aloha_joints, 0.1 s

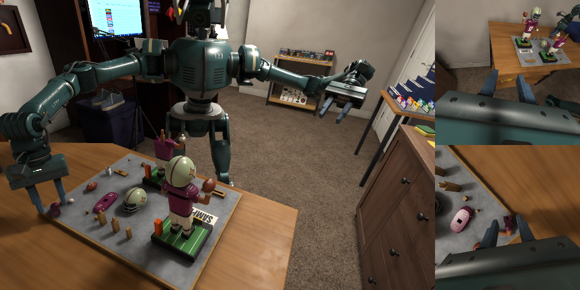R joints 87 43 -94 42 -81 73 -28, 626 -432 854, 19 9 -98, 44 -90 0, 38. L joints 52 68 -26 89 -69 72 -39, 534 347 1062, 51 -67 -54, -79 -61 -1, 40. Torso joints 328. Base. Camera 1091 -107 1306, -84 17 -51, 15 99 7
[0.913, 1.186, -0.452, 1.561, -1.204, 1.263, -0.684, 0.36, 1.510, 0.754, -1.633, 0.737, -1.421, 1.282, -0.496, 0.35, 0.328, 0.000, 0.000, 0.000]

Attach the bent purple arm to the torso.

[0.913, 1.186, -0.452, 1.561, -1.204, 1.263, -0.684, 0.36, 1.476, 0.731, -1.628, 0.702, -1.418, 1.248, -0.512, 0.35, 0.328, 0.000, 0.000, 0.000]
